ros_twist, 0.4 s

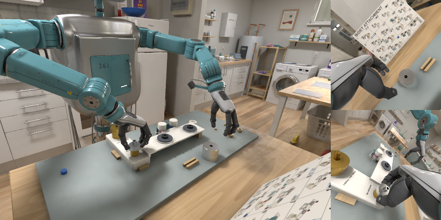R 473 -134 88, 1 2 -100, 30 95 2, 33, tips 15 22 124, 24 69 125, 7 70 125. L 639 133 126, 2 -1 -100, -97 26 -2, 52, tips 15 -13 125, 24 -80 126, 6 -80 125. Base. Camera 898 -439 436, -63 67 -39, 71 70 5

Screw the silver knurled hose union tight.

right_twist: {linear: {x: -0.004, y: 0.001, z: 0.000}, angular: {x: -0.01, y: 0.02, z: -0.81}}
right_gripper: {position: 0.018}
right_thumb: {thumb_x: 0.000, thumb_y: 0.000, thumb_z: 0.000}
right_index: {index_x: 0.000, index_y: 0.000, index_z: 0.000}
right_middle: {middle_x: 0.000, middle_y: 0.000, middle_z: 0.000}
left_twist: {linear: {x: 0.000, y: 0.000, z: 0.000}, angular: {x: 0.00, y: 0.00, z: 0.00}}
left_gripper: {position: 0.052}
left_thumb: {thumb_x: 0.000, thumb_y: 0.000, thumb_z: 0.000}
left_index: {index_x: 0.000, index_y: 0.000, index_z: 0.000}
left_middle: {middle_x: 0.000, middle_y: 0.000, middle_z: 0.000}
cmd_vel: {linear: {x: 0.000, y: 0.000}, angular: {z: 0.000}}
